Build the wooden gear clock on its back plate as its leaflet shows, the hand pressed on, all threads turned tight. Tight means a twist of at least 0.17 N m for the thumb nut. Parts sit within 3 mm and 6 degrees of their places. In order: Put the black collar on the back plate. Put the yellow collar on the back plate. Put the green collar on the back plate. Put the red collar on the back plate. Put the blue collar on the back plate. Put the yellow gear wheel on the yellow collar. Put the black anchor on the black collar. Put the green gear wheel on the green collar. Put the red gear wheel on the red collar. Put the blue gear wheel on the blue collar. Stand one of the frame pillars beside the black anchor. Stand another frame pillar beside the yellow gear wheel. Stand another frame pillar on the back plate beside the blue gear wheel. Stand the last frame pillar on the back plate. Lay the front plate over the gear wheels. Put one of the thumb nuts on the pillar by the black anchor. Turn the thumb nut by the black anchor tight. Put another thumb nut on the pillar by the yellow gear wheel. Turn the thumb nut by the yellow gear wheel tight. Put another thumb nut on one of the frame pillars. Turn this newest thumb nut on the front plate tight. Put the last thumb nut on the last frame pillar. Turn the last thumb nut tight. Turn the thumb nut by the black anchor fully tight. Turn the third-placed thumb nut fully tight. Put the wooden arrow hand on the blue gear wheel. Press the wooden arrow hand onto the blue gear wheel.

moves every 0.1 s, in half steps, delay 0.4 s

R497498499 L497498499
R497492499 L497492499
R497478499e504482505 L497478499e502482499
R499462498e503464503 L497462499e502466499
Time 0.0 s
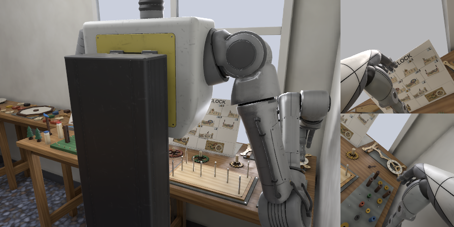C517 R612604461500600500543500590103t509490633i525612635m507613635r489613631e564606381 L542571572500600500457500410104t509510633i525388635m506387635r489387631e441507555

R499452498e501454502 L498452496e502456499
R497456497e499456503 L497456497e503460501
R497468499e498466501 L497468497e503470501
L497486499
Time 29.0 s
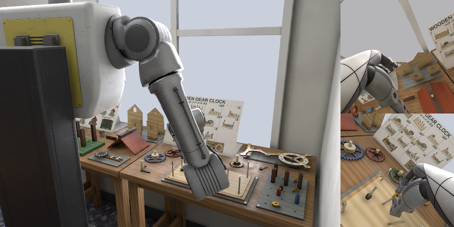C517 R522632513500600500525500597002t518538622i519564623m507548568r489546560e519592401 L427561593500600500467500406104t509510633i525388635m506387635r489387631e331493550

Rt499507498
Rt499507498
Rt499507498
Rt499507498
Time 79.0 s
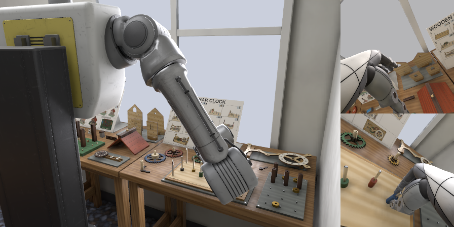C517 R555641487500600500563500578007t516535634i517567635m507548569r489545561e529580380 L427561593500600500467500406104t509510633i525388635m506387635r489387631e331493550

R499494498m500499504
R499474498r500500502
R500448500m499499504
R502422504
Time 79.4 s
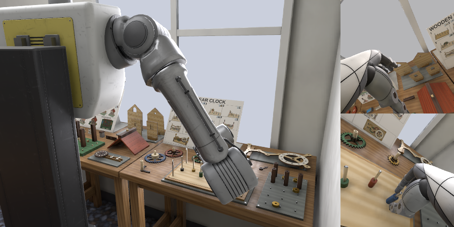C517 R555641487500600500563500578015t515529634i516573635m507548575r489543569e529580380 L427561593500600500467500406104t509510633i525388635m506387635r489387631e331493550

R506412515500496500500e548472512
R523434551500484500500e571468546
R542468591500470500500
R554490614500464500500
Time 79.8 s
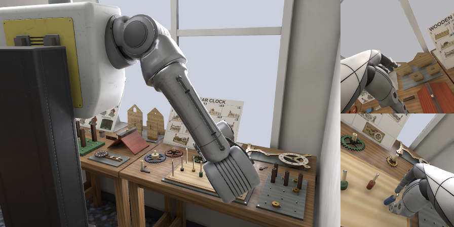C517 R555634487500600500563500578015t515529634i516573635m507546579r489543571e532577379 L427561593500600500467500406104t509510633i525388635m506387635r489387631e331493550

R556496618500464500500
R555496616500464500500
R551496611500464500500
R545504598503464501500
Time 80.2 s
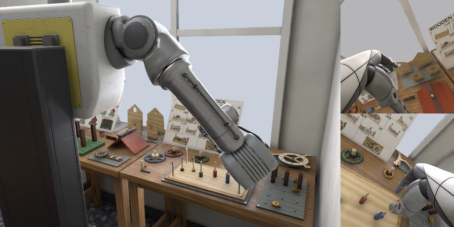C517 R562624503500600500549500587015t515528634i516573635m506547580r489543571e547571392 L427561593500600500467500406104t509510633i525388635m506387635r489387631e331493550

R538516582503466501500
R525530550502470499500
R509538522502474499500
R502528504502484499500
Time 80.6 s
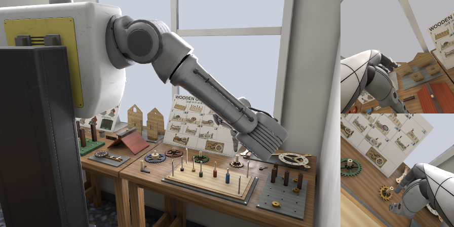C517 R571624523500600499528501596015t515528634i516573635m506547580r489543571e558564414 L427561593500600500467500406104t509510633i525388635m506387635r489387631e331493550

hold
hold
hold
hold
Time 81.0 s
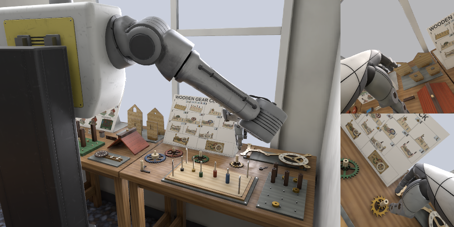C517 R576630533500600499508501600015t515528634i516573635m506547580r489543571e561561423 L427561593500600500467500406104t509510633i525388635m506387635r489387631e331493550

hold
R497498499
R496498500
hold
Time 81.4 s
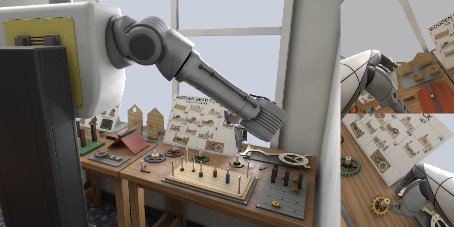C517 R576631533500600500508500600015t515528634i516573635m506547580r489543571e561561423 L427561593500600500467500406104t509510633i525388635m507387635r489387631e331493550

hold
hold
R497518497t501503500i500497500
R495536498t500505499i500496499
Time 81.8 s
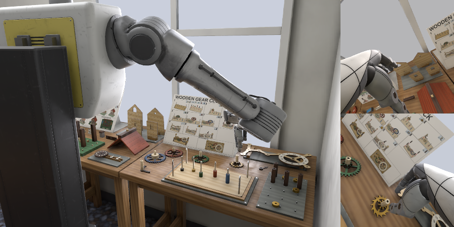C517 R576631533500600500508500600015t515528634i516573635m506547580r489543571e561561423 L427561593500600500467500406104t509510633i525388635m506387635r489387631e331493550

R495542498t500502500i500499500
R496534500t500501500i500499500
R497528499502500499500t500504499i500495499m500500499r500500499
R497522499t500499500i499500500m500501500r500500501
R499514498t500499500i499500500r500500501
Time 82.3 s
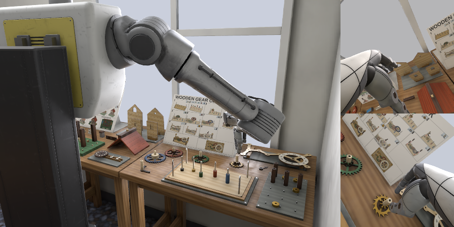C517 R575636533500600500508500600011t515532634i517571635m506547580r489543571e559564424 L427561593500600500467500406104t509510633i525388635m506387635r489387631e331493550

Rm500500501r500500501
hold
hold
hold
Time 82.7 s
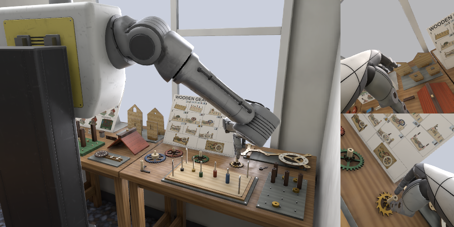C517 R575642533500600500508500600010t516532634i516570635m506547580r489543572e557566425 L427561593500600500467500406104t509510633i525388635m506387635r489387631e331493550

hold
R498496496
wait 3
Rt500503500i500497500
Rt501504500i501495500
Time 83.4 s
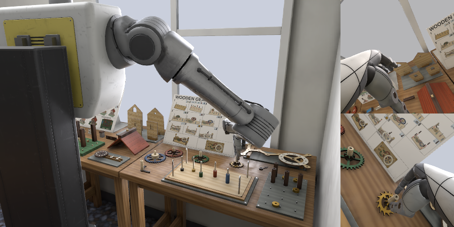C517 R575642533500600500508500600011t515531634i516571635m507547580r489543572e557566425 L427561593500600500467500406104t509510633i525388635m506387635r489387631e331493550

Rt501504500
Rt501504500i501495500
Ri500495500
Rt500503500
Rt501503500
Rt500503499i500496499r500500499
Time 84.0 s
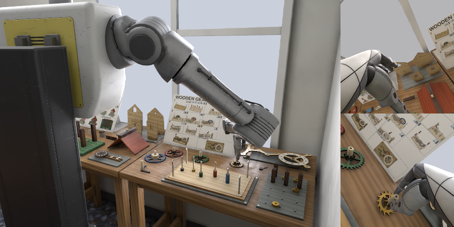C517 R575642533500600500508500600003t516536634i517565636m507547580r489543572e557566425 L427561593500600500467500406104t509510633i525388635m506387635r489387631e331493550

Rt501509497i502490496m500500497r500500497
Rt501515495i503484494
R497494499t501516495i503484494m500500496r500500497
R497486499t501516494m500500497r500500497
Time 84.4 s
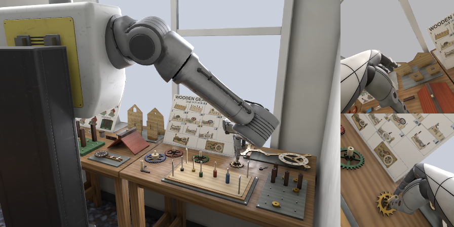C517 R575642533500600500508500600001t516537634i517563636m507547580r489543571e557566425 L427561593500600500467500406104t509510633i525388635m507387635r489387631e331493550

R499474498t501516494m500500497r500500497
R499464498t501516494m500500497r500500497
R497462499t501515495i502484494m500500497r500500497
R497464499t501515495m500500497r500501497
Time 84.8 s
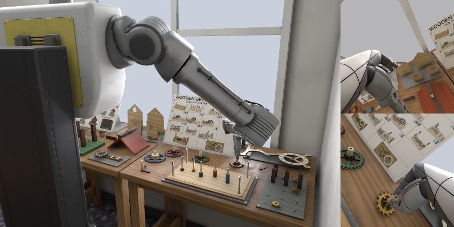C517 R575640533500600500508500600000t517538634i518562635m507547576r489543567e557566425 L427561593500600500467500406104t509510633i525388635m506387635r489387631e331493550

R499474498t501515495m500500497r500501497
Rt501515495m500500497r500501497
R497496499t501515495m500500497r500501498
Rt501515495m500501497
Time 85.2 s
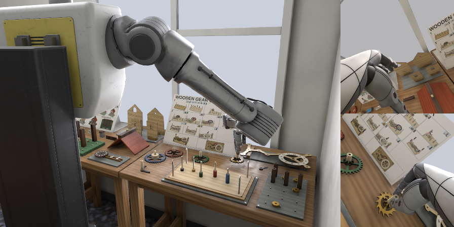C517 R575633533500600500508500600000t517538634i517562635m507547572r489544564e559563423 L427561593500600500467500406104t509510633i525388635m507387635r489387631e331493550

Rt501515495r500502499
R497484499t501515495
R497458499t501515495
R494430496500502500500t501515495
R483412490500504500500t501515495
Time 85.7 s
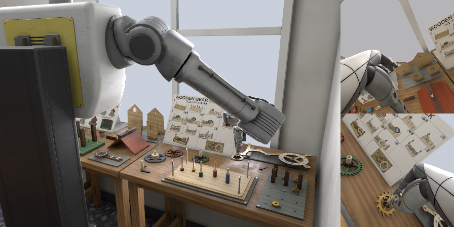C517 R575633533500600500508500600000t517538634i517562635m507548569r489545561e560562423 L427561593500600500467500406104t509510633i525388635m506387635r489387631e331493550

R451424481498514501500t501515495
R411456468498528501500t501515495
R383486458498540501500t501515495
R372498453500544500500t501515495
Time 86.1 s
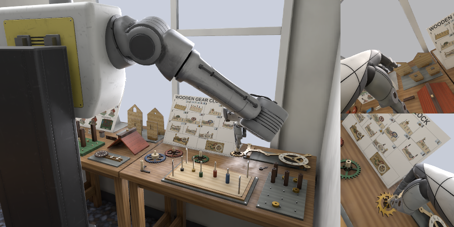C517 R574623533500600500509500600001t517538634i517562635m507548568r489547560e563558420 L427561593500600500467500406104t509510633i525388635m506387635r489387631e331493550

R372500453500544500500t501515495
R370500452502544499500t501515495
R378500456502542499500t501515495
R388500460502538499500t501515495
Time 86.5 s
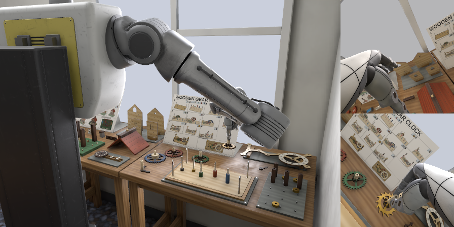C517 R557615526500600500529500596001t517538634i517562635m507548568r489547560e554569412 L427561593500600500467500406104t509510633i525388635m506387635r489387631e331493550

R411508468501530497500t501515495
R436520477501520497500t501515495
R464522487500510500500t501515495e470518502
R486512493498504501500t501515495
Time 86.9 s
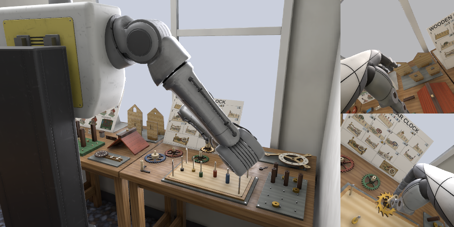C517 R532615517501600502556498583001t517538634i517562635m507548568r489547560e536585410 L427561593500600500467500406104t509510633i525388635m506387635r489387631e331493550

Rt501515495
R499500498t501515495
Rt501515495
Rt501515495
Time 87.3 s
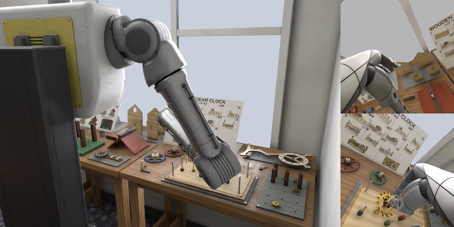C517 R521618513502600503566496575001t517538634i517562635m507548568r489547560e528590410 L426561593500600500467500406104t509510633i525388635m506387635r489387631e331493550

Rt501515495
R501500497t501515495
Rt501515495
Rt501515495
Rt501515495
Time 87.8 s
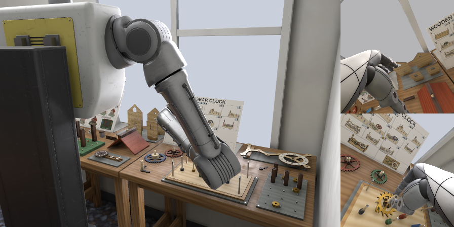C517 R521618513502600502566497575001t517538634i517562635m507548568r489547560e528590410 L426561593500600500467500406104t509510633i525388635m506387635r489387631e331493550

Rt501515495
R499500498t501515495
R499502498502500499500t500515495
R498506496t500515495
R498506496t500515495
R499506498t500516495
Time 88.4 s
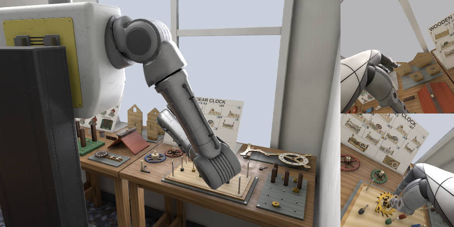C517 R521619513502600502566497575001t517538634i517562635m507548568r489547560e528590410 L427561593500600500467500406104t509510633i525388635m506387635r489387631e331493550

R500506500t500516495
R499508498t500516495
R501506497t500516495
Rt500516495
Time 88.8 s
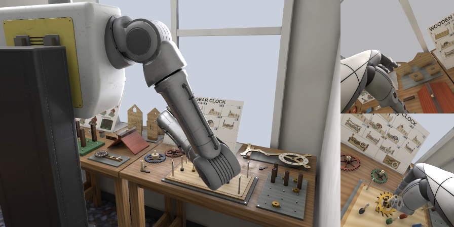C517 R521620513502600503566496575001t517538634i517562635m507548568r489547560e527590409 L427561593500600500467500406104t509510633i525388635m507387635r489387631e331493550

Rt500516494
Rt500516494
R499500498t500516494
R499504498t500515495
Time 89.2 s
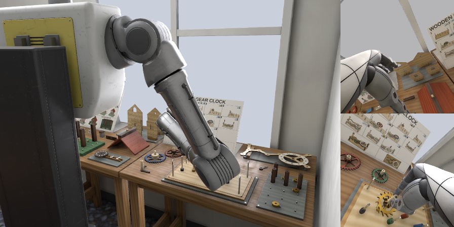C517 R521621513502600503566496575001t517538634i517562635m507548568r489547560e527590409 L427561593500600500467500406104t509510633i525388635m506387635r489387631e331493550

R499512498t500515495
R499520498498502501500t500515495
R499528498t500515495
R499538498501500502500t500515495
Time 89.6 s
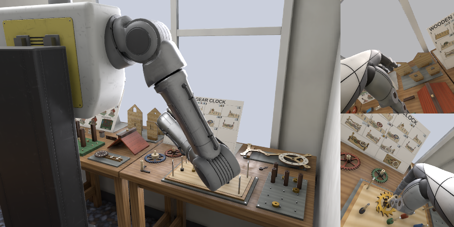C517 R521622513502600503566496575001t517538634i517562635m507548568r489547560e527590408 L427561593500600500467500406104t509510633i525388635m506387635r489387631e331493550

R499548498t500515495
R498546496t500515495e496502495
R498534496t500515495e497500499
R498518496t500515495
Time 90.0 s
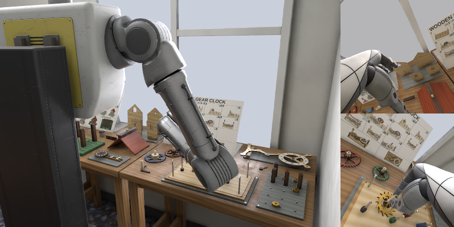C517 R521629513502600502567497575001t517538634i517562635m507548568r489547560e525591408 L427561593500600500467500406104t509510633i525388635m506387635r489387631e331493550

Rt500515495
Rt500515495
Rt500515495
Rt500515495
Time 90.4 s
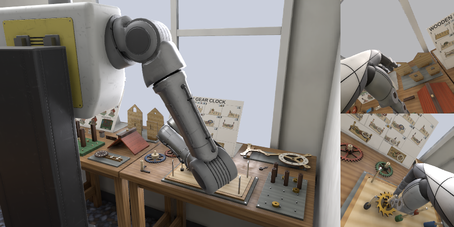C517 R521635513502600503566497575001t517538634i517562635m507548568r489547560e524591406 L427561593500600500467500406104t509510633i525388635m506387635r489387631e331493550

Rt500515495i503485494
Rt500507498i501493498
Rt500499500i500501500
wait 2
Rt500499500i500501500
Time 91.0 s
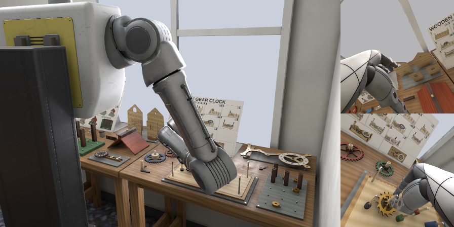C517 R521635513501600503566497575001t517538634i517562635m507548568r489547560e524591406 L427561593500600500467500406104t509510633i525388635m507387635r489387631e331493550

Rt500499500
Rt499495500i499506500m500500501r500499501
Rt499494500i499506500m500500502r500498505
Rt499495500m500499508r500499506
Rt500498500m500499505r500499506
Rm500497506r500499506
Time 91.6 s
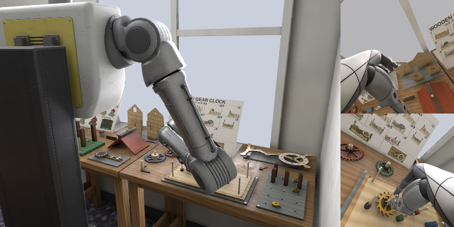C517 R521635513501600503566497575005t516535634i517565636m507548568r489546561e524591406 L427561593500600500467500406104t509510633i525388635m507387635r489387631e331493550

Rm500499504
Rm500499504r500499503
hold
Rm500501502
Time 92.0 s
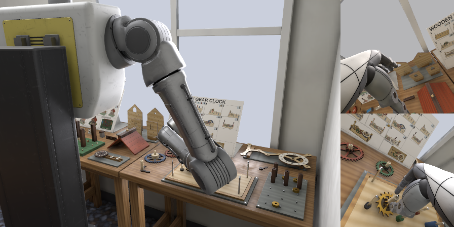C517 R521635513501600503566497575012t515530634i516571636m507547575r489544568e524591406 L427561593500600500467500406104t509510633i525388635m506387635r489387631e331493550

Rr500500501
Rm500501502
R499482498
R499456498
R480440504500494500500
R447442509498486501500
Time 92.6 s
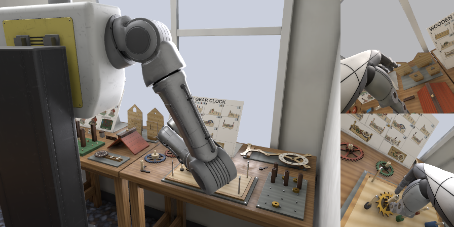C517 R521635513501600503566497575012t515530634i516571636m507546579r489544571e524591406 L427561593500600500467500406104t509510633i525388635m506387635r489387631e331493550

R411460515498478501500e490510543
R386480522496472502500e480514550
R372494525496468502500e471518555
R367498525496466502500e463518557
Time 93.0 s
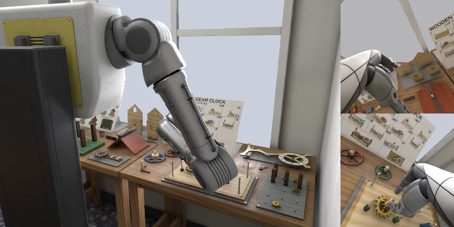C517 R516625514501600502563497577012t515531634i516571636m507546580r489544572e524591409 L427561593500600500467500406104t509510633i525388635m506387635r489387631e331493550

R367500523499466503500e460518556
R368498522501466502500e458514556
R378506520501468502500e463510552
R395514518501468502500
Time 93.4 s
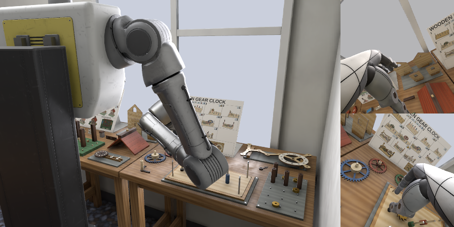C517 R488623519501600500543500590012t515531634i516571636m507546580r489544572e519594419 L426561593500600500467500406104t509510633i525388635m506387635r489387631e331493550

R427526513499468503500
R461540505499468503500
R489536500501476502500
hold
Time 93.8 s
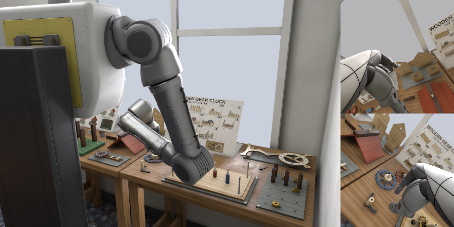C517 R465625523500600500521500598012t515531634i516571636m507546580r489544572e511597429 L426561593500600500467500406104t509510633i525388635m506387635r489387631e331493550

R503504497
hold
hold
R501512497
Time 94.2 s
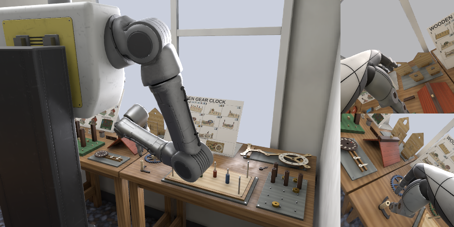C517 R462631524500600500508500600012t515531634i516571636m507546580r489544572e513596430 L426561593500600500467500406104t509510633i525388635m506387635r489387631e331493550

R501532497
R502542495
R502538495
R500532496500498500500
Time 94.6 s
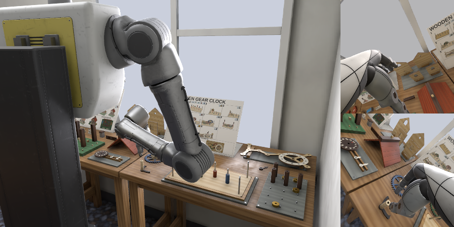C517 R462632524500600500508500600012t515531634i516571636m507546580r489544572e513596429 L426561593500600500467500406104t509510633i525388635m506387635r489387631e331493550

R499526498e503498503
R501518497500500500500e504498505
hold
hold
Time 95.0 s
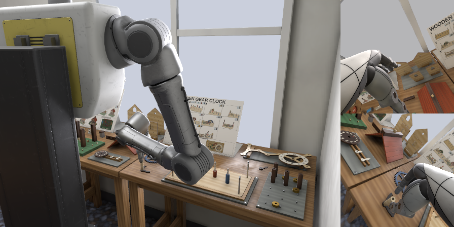C517 R462639523500600500508500600012t515531634i516571636m507546580r489544572e512596427 L426561593500600500467500406104t509510633i525388635m506387635r489387631e331493550

R501498497
hold
hold
hold
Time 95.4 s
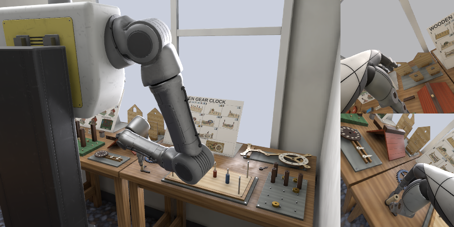C517 R462642523500600500508500600012t515531634i516571636m507546580r489544572e513596427 L426561593500600500467500406104t509510633i525388635m506387635r489387631e331493550

R502498499
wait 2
Ri500499500
Rt500503500i500495500
Rt501504500i501494500
Ri501494500
Rt501504501i501494500
Ri500494500
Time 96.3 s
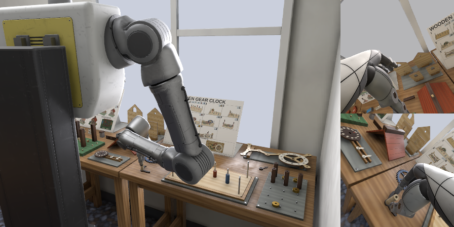C517 R462642523500600500508500600011t515531634i516570636m507546580r489544572e513596427 L426561593500600500467500406104t509510633i525388635m506387635r489387631e331493550

Rt500504500i500494500
Rt500503499i500497499
R501500497t501509497i502491497m500500498r500500498
Rt502515495i503486494m500500496r500500497
